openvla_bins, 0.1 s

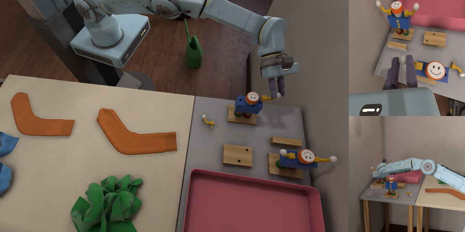R 324 -72 606, 16 98 10, -98 17 -12, 16. Camera 701, -5 -44 -90

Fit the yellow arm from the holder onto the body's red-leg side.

128 128 129 127 129 129 0
